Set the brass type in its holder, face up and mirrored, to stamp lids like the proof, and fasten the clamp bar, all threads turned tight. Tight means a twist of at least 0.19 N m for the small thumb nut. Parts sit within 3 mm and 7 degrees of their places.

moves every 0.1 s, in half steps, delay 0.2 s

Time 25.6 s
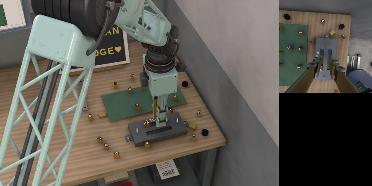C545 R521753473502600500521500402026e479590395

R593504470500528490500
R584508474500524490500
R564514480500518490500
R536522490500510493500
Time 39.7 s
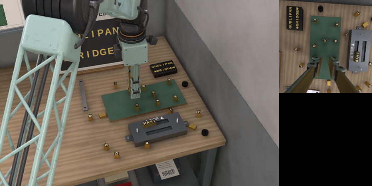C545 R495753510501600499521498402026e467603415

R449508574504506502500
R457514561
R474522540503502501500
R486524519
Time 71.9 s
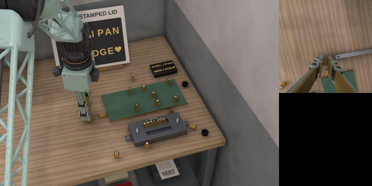C545 R453763488500600500510500599015e444592408

R504466499500502500500
R518444498500518500500
R538434498498540501500
R564452495498566501500
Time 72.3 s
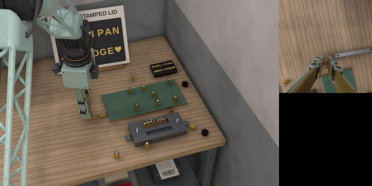C545 R454758488500600501512499599015e444590405

R583482494498586501500
R592502493499594498500
R592502493499594498500
R590500494501594497500
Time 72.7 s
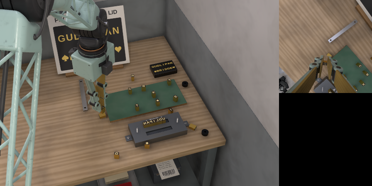C545 R468749486499600500561501579015e450586400

R592500493499594496500
R592500493498594497500
R590500494499594498500
R590502494501596497500
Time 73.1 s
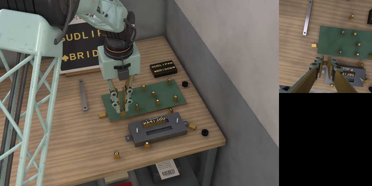C545 R488749485499600500598501520015e461588399

R592502493499596496500
R592500493499594496500
R589500492501594497500
R585500493501590497500
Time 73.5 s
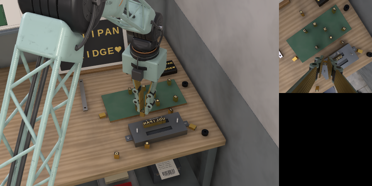C545 R508750483499600500587501450015e472591399

R576504494499578498500
R555510496501558497500
R535512498501536497500
R514506500501516497500
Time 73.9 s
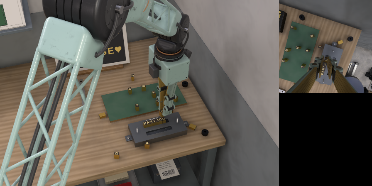C545 R525750482498600500541500409015e482594398

hold
hold
hold
R501506502499500498500
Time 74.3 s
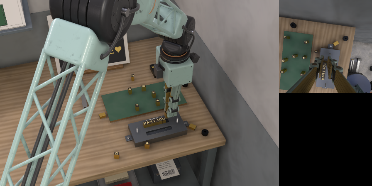C545 R528751481500600500530500405015e484595399

R503510501
R500518500
R499522498
R497522499
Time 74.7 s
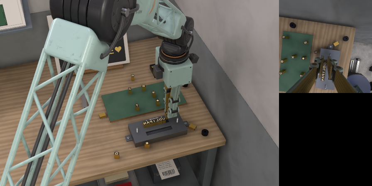C545 R529753482500600499530499405015e484596400

R499516498
R500510500
R500508500
R498508501
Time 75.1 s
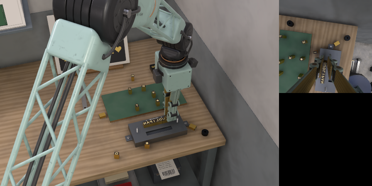C545 R528757481500600499530499405015e485598401

R498508501
hold
R500502500
hold
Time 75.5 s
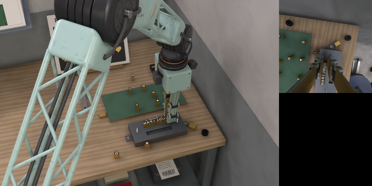C545 R528759482501600499530499405015e485598402

hold
R500502500500500500510
R500502500500500500506
hold
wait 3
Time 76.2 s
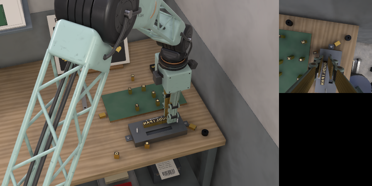C545 R528759482500600499530499405021e485599402

R500490500
R500474500500502500500
R504460499500520500500
R513458498500554500500
R521466495500578500500
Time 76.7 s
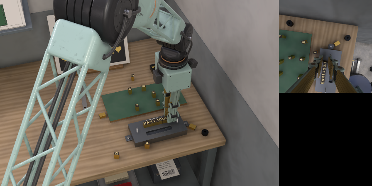C545 R528756481500600499530499404021e485597401

R527484494500586500500
R535498491500582500500
R562504484500568500500
R581508481500548500500
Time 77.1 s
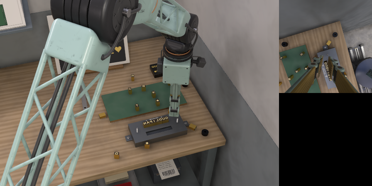C545 R532749481500600500479500402021e485595398

R572530482503526501500
R544548489502508499500
R521548495
R506538498
